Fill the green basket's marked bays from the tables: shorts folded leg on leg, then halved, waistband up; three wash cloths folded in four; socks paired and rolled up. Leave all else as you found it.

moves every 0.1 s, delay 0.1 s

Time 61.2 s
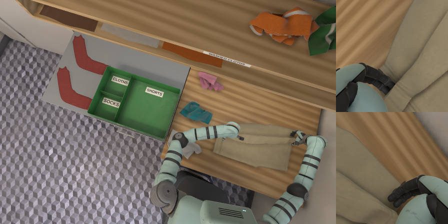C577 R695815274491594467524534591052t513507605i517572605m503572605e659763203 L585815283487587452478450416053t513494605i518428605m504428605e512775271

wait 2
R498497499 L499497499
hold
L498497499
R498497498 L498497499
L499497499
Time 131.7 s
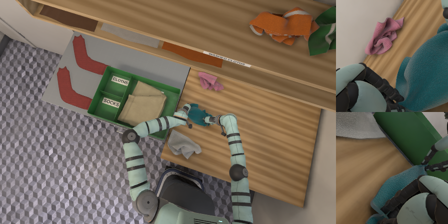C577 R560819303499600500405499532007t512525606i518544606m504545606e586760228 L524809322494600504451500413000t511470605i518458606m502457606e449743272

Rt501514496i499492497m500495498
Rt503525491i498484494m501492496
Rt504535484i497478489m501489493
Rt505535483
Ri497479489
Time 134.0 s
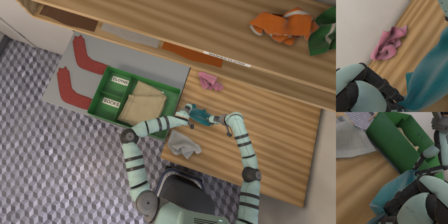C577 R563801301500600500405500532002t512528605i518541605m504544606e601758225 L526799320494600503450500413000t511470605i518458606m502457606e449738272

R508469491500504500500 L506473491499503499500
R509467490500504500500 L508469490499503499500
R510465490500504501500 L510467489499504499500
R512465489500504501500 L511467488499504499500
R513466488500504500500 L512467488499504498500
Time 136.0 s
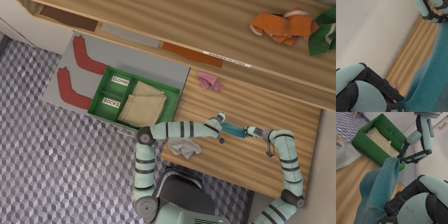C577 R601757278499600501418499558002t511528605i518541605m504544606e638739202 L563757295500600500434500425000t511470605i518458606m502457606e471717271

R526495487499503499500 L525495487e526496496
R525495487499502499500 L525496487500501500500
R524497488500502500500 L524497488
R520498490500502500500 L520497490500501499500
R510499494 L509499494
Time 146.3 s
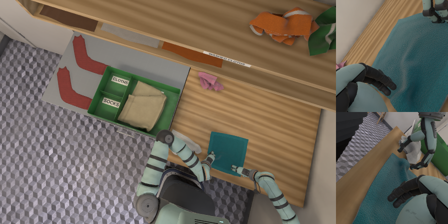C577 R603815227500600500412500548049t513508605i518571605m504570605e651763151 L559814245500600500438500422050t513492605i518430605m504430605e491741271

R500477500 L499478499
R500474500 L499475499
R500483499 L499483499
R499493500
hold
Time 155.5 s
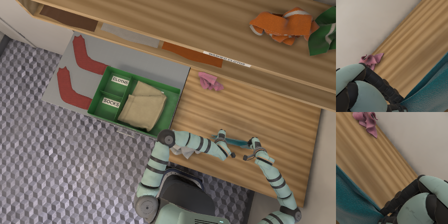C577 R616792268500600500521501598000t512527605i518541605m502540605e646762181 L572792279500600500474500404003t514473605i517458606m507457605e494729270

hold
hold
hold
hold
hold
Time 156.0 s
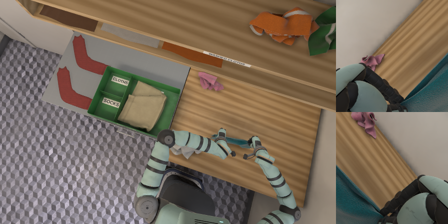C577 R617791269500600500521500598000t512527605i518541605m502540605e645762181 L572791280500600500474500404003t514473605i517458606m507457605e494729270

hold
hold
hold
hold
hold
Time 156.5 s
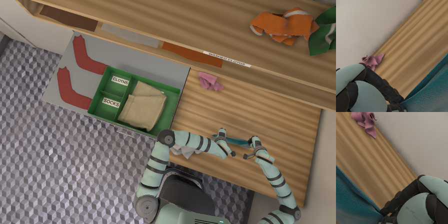C577 R617791269500600500521500598000t512527605i518541605m502540605e645762181 L572791280500600500474500404003t514473605i517458606m507457605e494729270

hold
hold
hold
hold
hold
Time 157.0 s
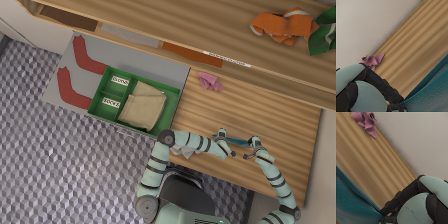C577 R617791269500600500521500598000t512527605i518541605m502540605e645762181 L572791280500600500474500404003t514473605i517458606m507457605e494729270

hold
hold
hold
R502501510 L501501510
R504504520 L503504520
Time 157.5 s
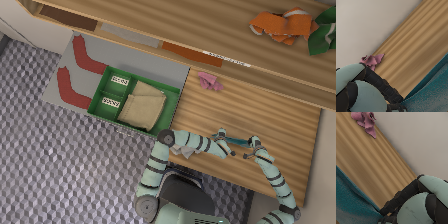C577 R617791269500600500521500598000t512527605i518541605m502540605e645762181 L572791280500600500474500404003t514473605i517458606m507457605e494729270

R504507518 L503507518
R502508511501500499500 L501508512501500500500
R500509501503500499500 L499509502503500499500
R498510494504500499500 L497511494504500498500
R497510490504500499500 L497511489504500499500
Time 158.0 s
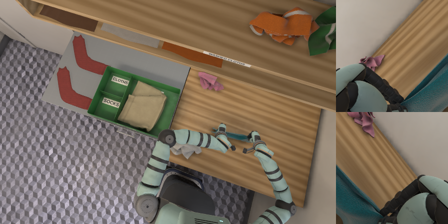C577 R618796276500600501521499598000t512528605i518541605m502540605e643765185 L574796288500600502474502404003t514473605i517458606m507457605e494734270

R496509488505500499500 L496510488505500499500
R496508486506500499500 L495508486506500498500
R495507484507500499500 L495506484506500498500e504501499
R495506482507500498500 L495506483506500498500
R495506482507500498500 L494506482507500498500
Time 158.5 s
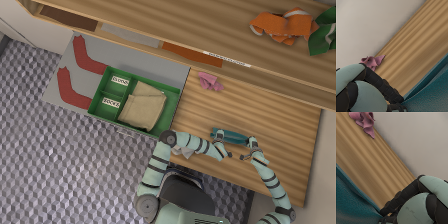C577 R617802271502599511521489597000t512528605i518541605m502540605e644771176 L573801282503599511474511404003t514473605i518457606m507457605e496736270

R495506482507500498500 L494506481508500498500
R495507482507500498500 L495507482508500498500
R495509482508500499500t505534484 L495509482507500498500
R495510482508500499500 L494511482507500498500
R495510483508500498500 L494511483508500498500i498523488
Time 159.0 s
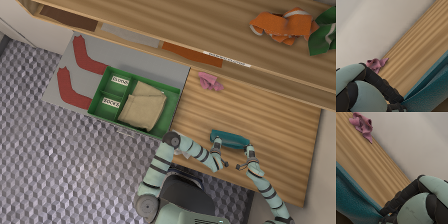C577 R615806262505597525521475595000t512528605i518541605m502540605e645776163 L570806272507597525474526407003t514472605i518457606m507457605e500739268

R495510484507500498500m503489494 L495510484508500498500e509518495
R495509485507500498500 L495509484507500498500e505525495
R495508486507500498500 L495508485507500498500e501531495
R496508487507500499500 L496508487507500499500e497536495
R496508488507500499500 L496508488507500499500e493540493
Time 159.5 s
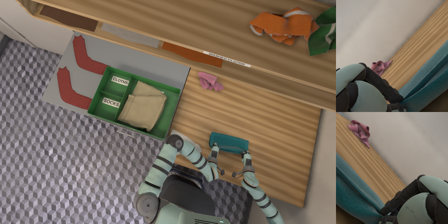C577 R612813252509591540519460589000t512529605i518541605m502541606e642783150 L568812263511591539476541412003t514472605i518457606m507456605e503750265

R497507489506500498500 L496507490506500498500e491539492
R497505490505500498500 L496506491505500498500e492534492
R497503494m502488493 L497503494504500499500
hold
hold
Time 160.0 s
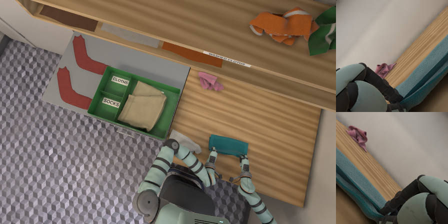C577 R611816248511587548518450585000t512529605i518541605m503541606e638788141 L567816259513587548477550417003t514472605i518456606m507456605e499769262

Rm501489493 Li498523488
Rt503522491i498488494m501497496 L498499499t501478491i499513494m497504497e498503499
Rt501501499i500508500m500514501 Lt500499498i500495499m496490500e496506498
Rt500485500i500523501m499521500 Lt499514500i499480499m497481500
Rt500482500i497524500m499518499 L499498499t498517500i499481500m498483500
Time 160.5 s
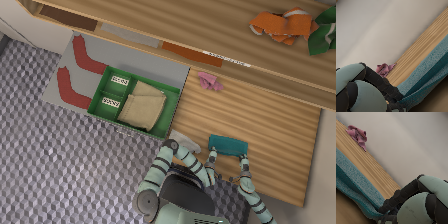C577 R611816248511587548518450585001t513530605i521543605m504545606e638788141 L567816259513586548477550417006t514472604i519454606m505452606e498770261

Rm500514499 Lt499515500i499483499m499487499
Rt500493499i499506499m500506499 Lt500506500i500493500m499495500
R499498499501500500500t500498500m500503500 Lm500498500
hold
Li500501500
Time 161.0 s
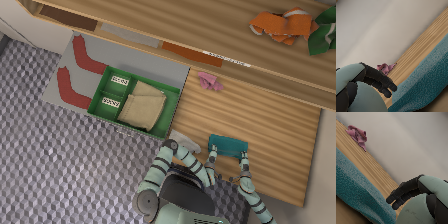C577 R611816248511587549518450585040t513513604i518566605m503565605e638788141 L567816259513586548477550417041t513488605i518434606m503434605e498771261

hold
hold
R499498499 L498498499e497506499
R499497498 L498497498e495510497
R498497498 L498498497e496509497
R498497497 L499497497e497507497
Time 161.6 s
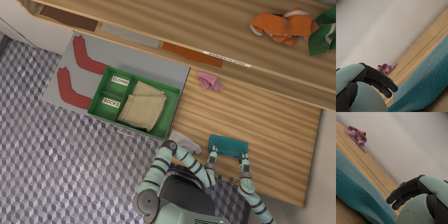C577 R611816247511587549518450585040t513513605i518565605m503566605e638788140 L567816258513586548477550417040t513487605i518435606m503434605e497773260

R499497497 L498498497e497508497
R499496498 L498497497e497507497
R498496498 L498497498e497507498
R498496497498500500500 L499496498498500500500e497504499
R498495497497500501500 L498495497497502501500e496501501
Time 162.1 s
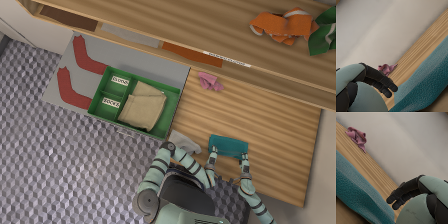C577 R611815246510587549519450585040t513513605i518565605m503566605e638787140 L566815257513587548477550416040t513487605i518435606m503434605e495778259

R498491498495500501500 L498491497495504501500e494498503
R499488498493500501500 L498488497494505502500e492498504
R499484497492500501500 L498485496493505502500e492499504
R498482496492500502500 L498482496493505502500e492500503
R497480496492500502500 L498480496493505503500
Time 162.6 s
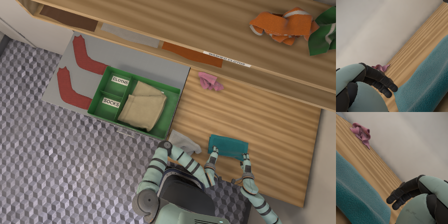C577 R611811245509592539519460589040t513513605i518565605m503566605e642781143 L566811255513591538469541414040t513487605i518435606m504434605e491778260

R498480496493500501500 L498481496493505503500
R499487497496500501500 L498487498496503501500
hold
L499498499500500500500
hold
R499499502 L499499501
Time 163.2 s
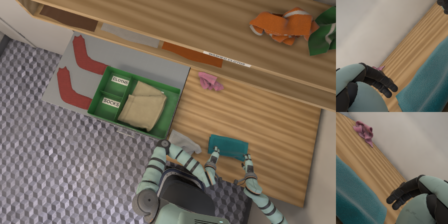C577 R610804243506595530520469593040t513513605i518565605m503566605e646775147 L566804254513595529462531413040t513487605i518435606m503434605e489777262

R500502510500500499500 L502503509500499500500
R502505519 L506506518
R503506523 L508507521500499500500
R503507521 L507508519500498500500e501489505
R502507515 L504507513
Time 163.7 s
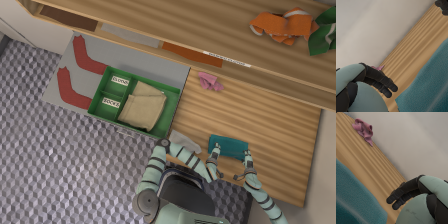C577 R611806250507595530520469593040t513513605i518565605m503566605e644778153 L568807261511595529463531412040t513487605i518435606m504434605e489773263

R500507508 L502507507500499499500
R499508503 L500509502
R499509500 L499510500
R499509500 L499509500
R499509499 L498508499
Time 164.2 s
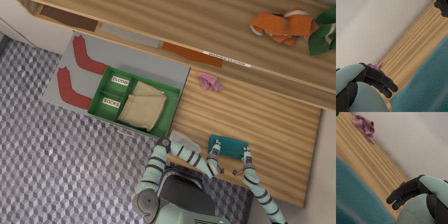C577 R612812255507595530520469593040t513513605i518565605m503566605e642782156 L570812265511595529465531412040t513487605i518435606m504434605e489773264

R499506499 L498506499
R499502499 L499502499
R499499498 L499500498
R498499497 L498499496
R498498495 L498498495
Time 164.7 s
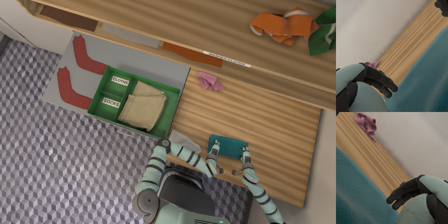C577 R612815255507595530520469593040t513513605i518565605m503566605e641783155 L570816265511595529465531412040t513487605i518435606m504434605e489774263

R497498494 L498498494
R497498493 L497498493e502501500
R498499493 L497498493e502501500
R498498493 L497499493e501502498
R497498493 L497499493
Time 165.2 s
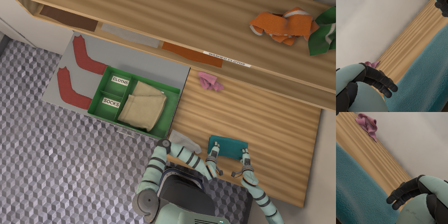C577 R612816252507595530520469593040t513513605i518565605m503566605e642783152 L569815261512595529465531412040t513487605i518435606m504434605e489776262

hold
L499498498
hold
R499498499
R499498499
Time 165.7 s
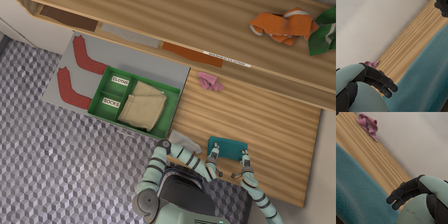C577 R611815250507595530520469593040t513513605i518565605m503566605e642783151 L569816260511595529465531412040t513487605i518435606m504434605e489776262

R499497499499500500500t500497500i500504500m500503500 L499497499499499500500t500503500i500496500m500497500
R499492500498500500500t500491500i500509500m500509500 L499493500498499501500t500509500i500491500m500491500
R499489501496500500500t500486500i500514500m500514500 L499489500497499501500t500514500i500486500m500486500
R499488500495500501500t500483500i500516500m500517500 L499488500496499501500t500517500i500483500m500483500
R499489500496500501500t500484499i500513500m500516500 L499489500495498502500t500516499i500486499m500485500
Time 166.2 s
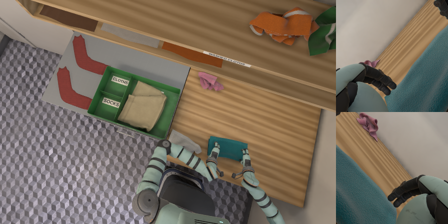C577 R611813250506596527520472594056t513505605i518574605m503574605e643781153 L569813260510596526466528410057t513495605i518426606m503426606e490776262

R499491500495500501500m500510500 L499491500495498502500i500491498
R499494500494501501500i500504499 L499494500495498502500
R500496503494501501500 L500497503495498502500
R502498506494500501500 L502498506494498501500
R503499509494500501500 L503499508494498501500e502492504
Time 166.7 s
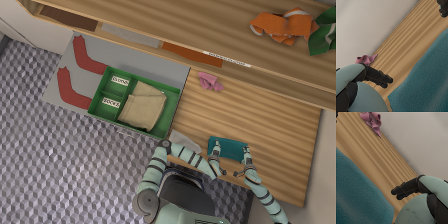C577 R611810250504598517522482596080t513490603i518588605m503590606e645778158 L569810260505598517469518407081t513510603i518414605m503411606e491775262

R505500511494501501500 L503500511494498502500
R506500513494501501500 L504501512494498502500
R505500514493500502500 L505500512494498502500
R505501513493500502500 L504501512493498501500
R505501511494501501500 L503502510493498501500
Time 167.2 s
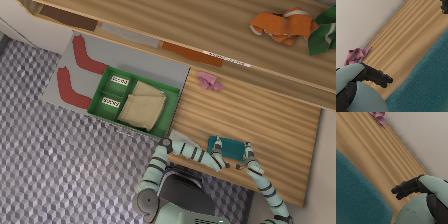C577 R614811257501600504523496597080t513489603i518589604m503590606e644775167 L572811266501600505472505404081t513511603i518414605m503411606e492772263

R503502508494501501500 L502502507494498502500
R501503504495500501500 L501503505495498501500
R500506501 L500506502
R499508500 L499508500
R499509499500500500500 L499509499500500500500
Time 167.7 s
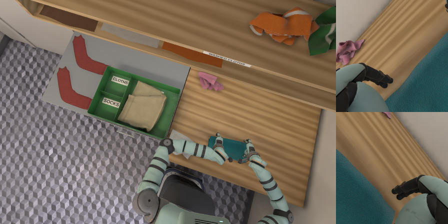C577 R616814260499600494523506597080t513489603i518589604m503590606e643775173 L573814270499600494475494403081t513511603i518414605m503411606e494772263

R499509499 L499509499
R499507499 L499508499
R499505500 L499505499
R499503500 L498503499
R499502499 L498502499
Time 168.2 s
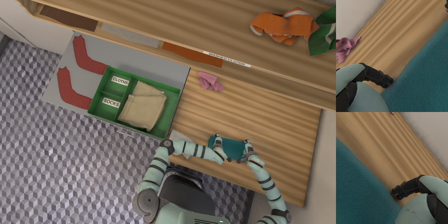C577 R617819260499600494523506597080t513489603i518589604m503590606e642777172 L573819270499600494475494403081t513511603i518413605m503411606e494774261

hold
L499501500
R499500500m500499500
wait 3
Rt500501500 Lm500499500
hold
Lt500499500
hold
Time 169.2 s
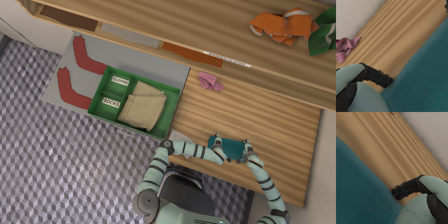C577 R616820260499600495523505597080t513489603i518589604m503590605e642778172 L573820270499600495475495403081t513511603i518413605m504411605e494774261

Rt501501500
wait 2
Rt500501500m501499500 Lt500498499
Rt500502500
Rt500503500 Lt500497500
Rt500503501 Lt501496501
Rt501504501m500498501
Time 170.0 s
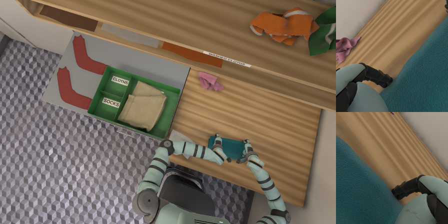C577 R617820260499600495523505597080t513491603i518589604m504590605e642778172 L573820270499600495475495403081t513509602i518412605m503411605e494774261

Rt500511503i500497501m500495501 Lt500490504i500504501m500503501
Rt500509502i500491501m500490500 Lt500492502i500505500m500509500
Rt499505501i500495501m500499500 Li500504500m500511500
Rt500517501i499493502m500496501 Li500500499m500506500
Rt501530499i499487503m500493501 Li500498499m500505501
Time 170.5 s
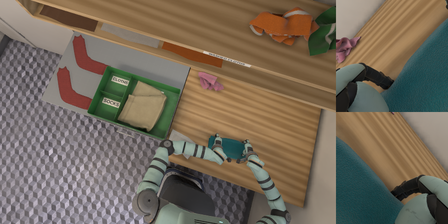C577 R616820260499600495523505597073t513497605i518583606m504584605e642778172 L573820270499600495475495403074t513503605i518419607m503414605e494774261

Rt502535495i499481502m500489500 Lm500504500
Rt502528494i500483500m500490499 Lt500493501m500503500
Rt502520493i500485496m500488498 Lt500480500i500506501m500507500
Rt500505498i500492496m500491499 Lt501468497i499514501m500510500
Rt500503500i500491496m500487499 Lt502468495i499516500m500511499
